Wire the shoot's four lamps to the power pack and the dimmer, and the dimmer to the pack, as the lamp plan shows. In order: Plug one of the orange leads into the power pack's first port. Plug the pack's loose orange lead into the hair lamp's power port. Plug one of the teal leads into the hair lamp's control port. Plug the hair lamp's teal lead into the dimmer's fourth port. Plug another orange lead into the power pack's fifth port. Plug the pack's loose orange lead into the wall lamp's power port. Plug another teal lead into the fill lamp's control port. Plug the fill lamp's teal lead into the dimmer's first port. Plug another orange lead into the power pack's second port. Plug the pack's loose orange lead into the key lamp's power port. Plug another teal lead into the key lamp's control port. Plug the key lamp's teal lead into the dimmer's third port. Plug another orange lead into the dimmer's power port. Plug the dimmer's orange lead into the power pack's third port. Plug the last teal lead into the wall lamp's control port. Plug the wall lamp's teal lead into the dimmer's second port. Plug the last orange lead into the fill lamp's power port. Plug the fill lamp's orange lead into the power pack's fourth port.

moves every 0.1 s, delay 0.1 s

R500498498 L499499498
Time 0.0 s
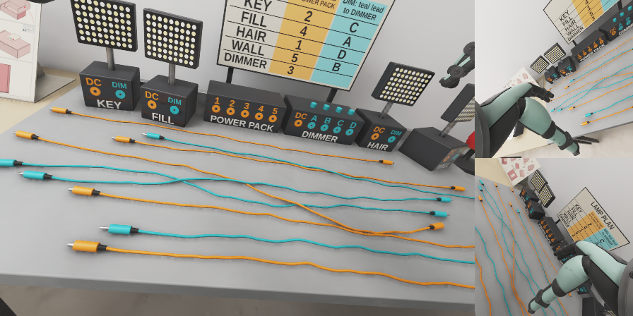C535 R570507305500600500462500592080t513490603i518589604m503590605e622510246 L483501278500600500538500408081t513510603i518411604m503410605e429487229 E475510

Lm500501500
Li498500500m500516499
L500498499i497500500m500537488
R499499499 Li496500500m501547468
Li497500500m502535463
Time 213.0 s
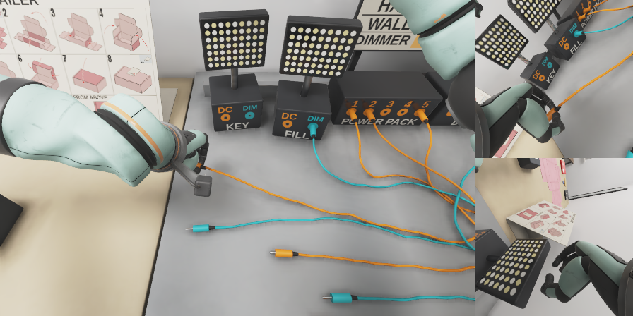C552 R500535363507582557401499513008t515525591i515554592m506537562e566532294 L483585310500600500467500406000t515470589i516452591m506463553e403520280 E500534

R498506499 L516495526500535500500
R499506498 L516496526500535500500
R500505498 L517496526501535499500
R501503499 L516496525501534499500
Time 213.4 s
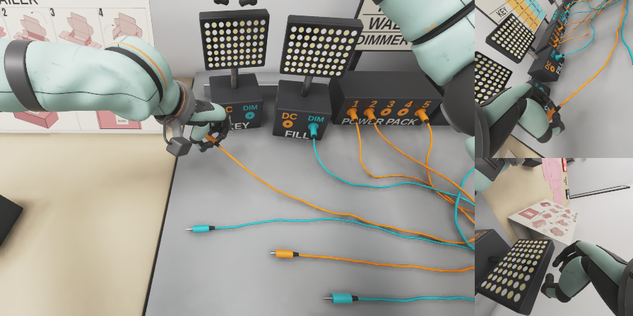C552 R499538363508582557401500514008t515525591i515554592m506537562e566534294 L490582322499600500424499435000t515470589i516452591m506463553e404525282 E500534

R501502499 L513499522501529499500
R500502498 L510504517501523499500
R500502498 L505512513501516499500
R501502498 L500519511501509500500
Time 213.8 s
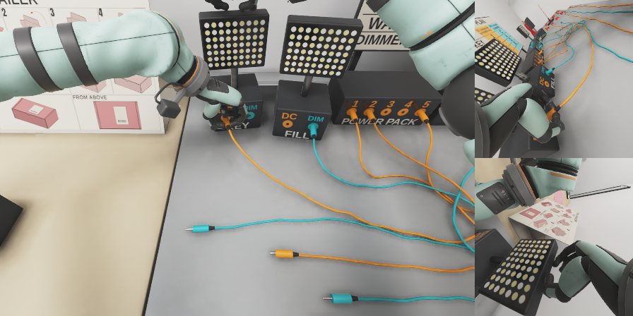C552 R499540363508582557401500514008t515525591i515554592m506537562e567535294 L496582332500600500403500474000t515470589i516452591m506463553e411535288 E500534

R501502498 L498519508501504500500
R500503499 L498516506e505511503
R500505499 L498509507
R501506499 L498504507
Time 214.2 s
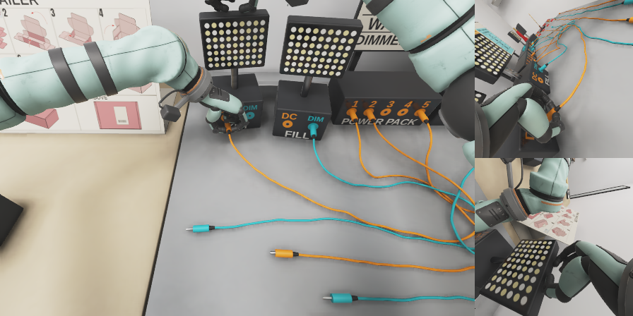C552 R499540363508582557401500514008t514525590i515554591m506537562e567536294 L495590336500600501401500483000t515470589i516452591m506463553e414542290 E500534

L499501504
hold
Rt502499501
Ri500500502
Rt503499501
hold
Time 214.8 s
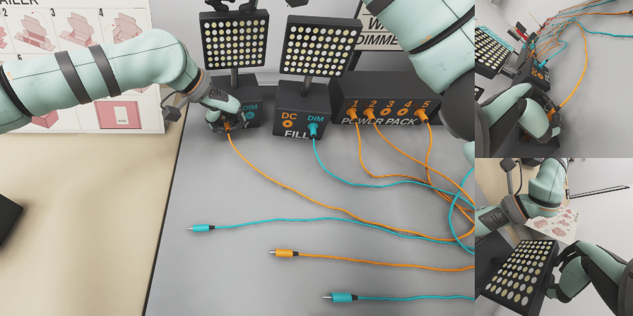C552 R499540363507582557401500514008t513525590i515554591m506537562e567536295 L495592339500600501402500483000t515470589i516452591m506463553e415543291 E500534

L500498500
L500497501
Rt504499501i500501502
Ri500501503
hold
Rt504499502
L501500501
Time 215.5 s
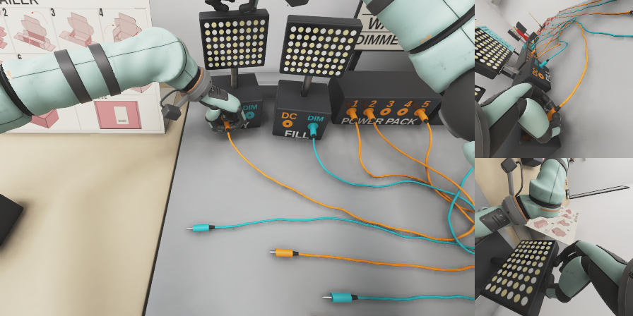C552 R499540363507582557401500514008t514524590i515554591m506537562e567536295 L495591339500600501402500483000t515470589i516452591m506463553e415543291 E500534

L501500503
L500500504500501501500i504519486
L499500504
L499499505500501500500
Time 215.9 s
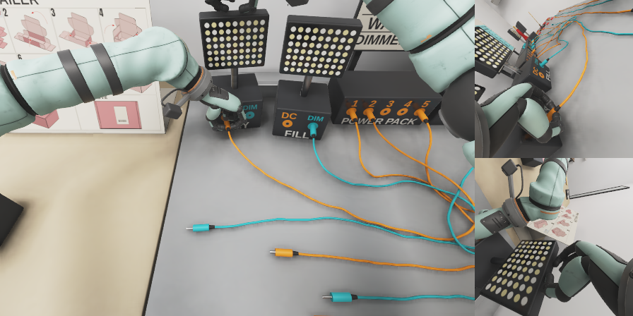C552 R499540363508582557401500514008t515525590i515554592m506537562e567536295 L495592340500600501401500483000t515470589i516452591m506463553e416543291 E500534

Ri500501502 L499499506
L499499507
L498499508
L497499508
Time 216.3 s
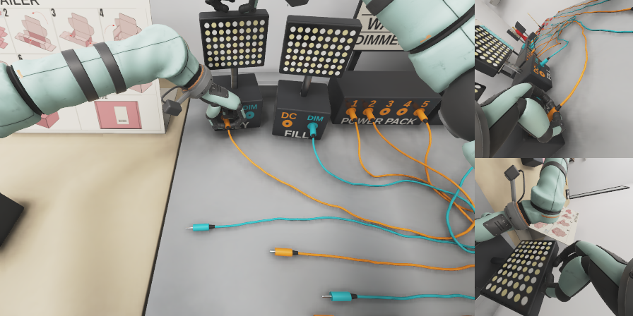C552 R499540364508582557401500514008t515525591i514555592m506537562e567536295 L495592342500600501401500485000t517470589i516452591m506463553e417544292 E500534

Ri500500501 L496500509
Rt502498501 L497500508
hold
hold
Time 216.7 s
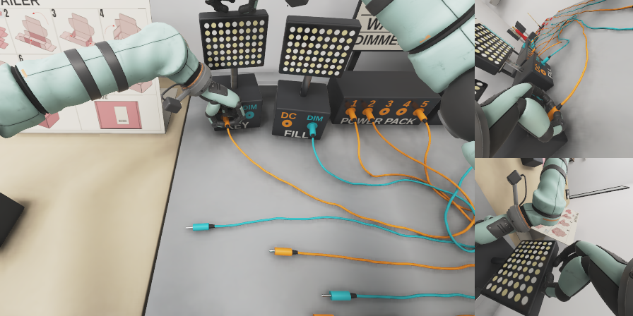C552 R499540364508582557401500514008t515525591i514555592m506537562e567536296 L494592344500600501401500485000t518470589i516452591m506463553e418545293 E500534

R500501500t502496501i500502500 L499499501t499485491i502515491
R500496499500500500500t502495501 L500499498500500500500t500495498i501506498
R500495499i500503500 L500499498t500501500i499500500
R501496498t500497501i500501499 Lt500501500i499499500
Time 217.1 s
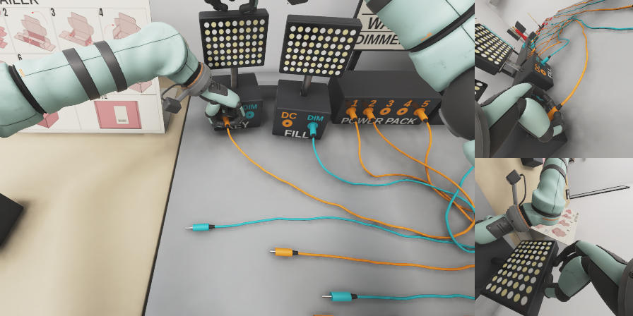C552 R499540363508582557401500514011t516523591i514556592m506537562e567536295 L494592343500600502401500485001t518470589i516452591m506463553e418544292 E500534

Rt498500499i500500499 L500498498t500501499i500498499
Rt498502499 Lt500502499i500498499
Rt498502499 Lt500503500i500498499
Li500498500
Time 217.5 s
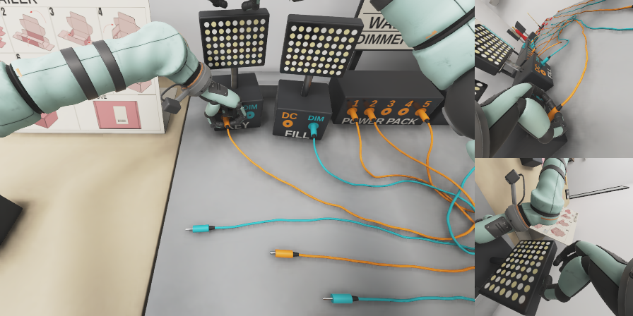C552 R499539362508582557401500514013t515521591i514557592m506537562e567535294 L494591342500600502401500485005t518473589i516449591m506463553e417544291 E500534

Lt499501501i500498501m500501502
L500498498t498500501i499498501m500500505
R500497498 L501491496t497500501m500501506
R500495497 L501482491m500501506
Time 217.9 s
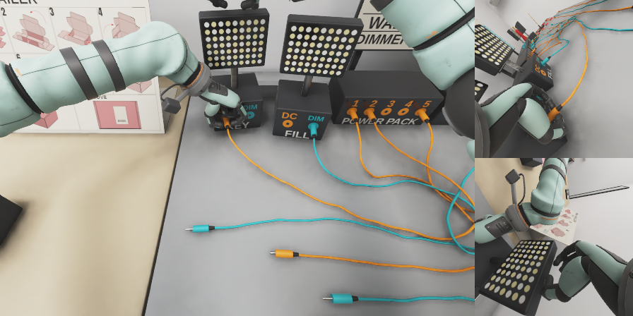C552 R499539362508582557401500514012t514522590i514557591m506537562e568535294 L494591342500600501401500485008t517475590i515447591m506463556e417543291 E500534

R501493497 L503475479m500500504
R501492497 L503474469500497500500m500500503e487479493
R500492496 L499480463500485500500
R499492496t500502500i500497500 L495488461499473500500t500502500i500498500
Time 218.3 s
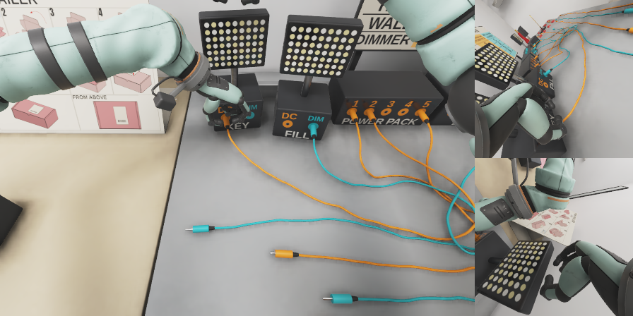C552 R499536362507582557401499514012t514522590i514557591m506537562e567534294 L495581332499600502402500479008t515475591i515446591m506464562e413536289 E500534

R497492498t500502499i500497499 L492495466499467499500
R495492499t501509496i502491496m500500498 L490499472499465499500
R493494500t500501500i500498500m499500500 L489501474498464499500
R492495501500499500500t501506498i501494498m500500499 L490502475498463500500
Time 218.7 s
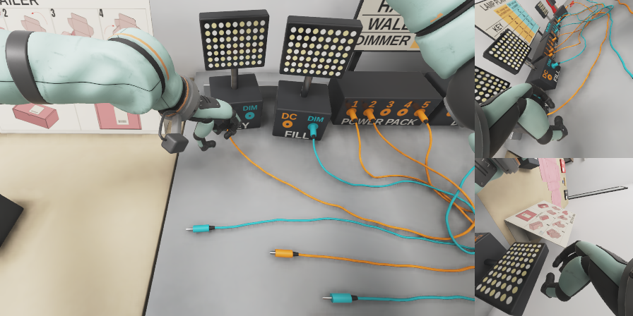C552 R497534362508582557401500514004t515527589i515551589m505537561e566532294 L491580319500600501424501435010t515477591i515444591m506464562e404523282 E500534

R491496501t500497502i499504502m500500501 L490502476499463500500
R492498501m500500501 L491501475499463500500
R493499501501500499500 L491501475499464500500
R494499501 L491501477500467501500
